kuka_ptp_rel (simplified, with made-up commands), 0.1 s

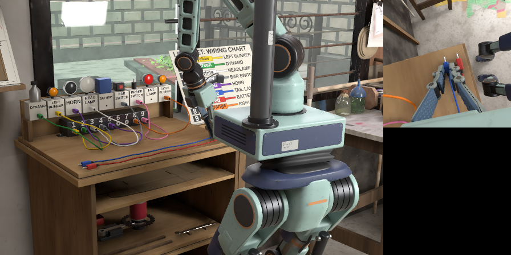R joints -41 35 -24 132 -29 22 128, 380 -4 39, 7 -41 -91, -99 -16 0, 12. Torso joints 362. Camera -1146 883 530, 85 -45 -26, -46 -89 1

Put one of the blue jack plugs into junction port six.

PTP_REL {A1 -0.17, A2 -2.52, A3 -0.06, A4 0.24, A5 0.21, A6 2.16, A7 -0.94}
GRIP(0.0)
